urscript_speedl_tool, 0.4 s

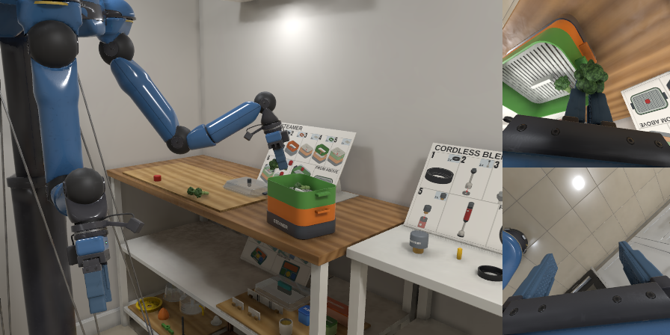R -289 446 794, 17 94 -30, 21 -33 -92, 94. L 109 345 1525, 28 96 -5, 14 1 99, 10. Base. Camera 530, 0 22 97, 100 0 0

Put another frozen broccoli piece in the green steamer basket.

speedl(in_tool([0.000, 0.000, 0.000, 0.00, 0.00, 0.00]), a=5) # right
rq_move(0) # right
speedl(in_tool([-0.186, -0.147, -0.028, 0.14, -0.05, 0.44]), a=5) # left
rq_move(255) # left
set_base([0.000, 0.000, 0.000])
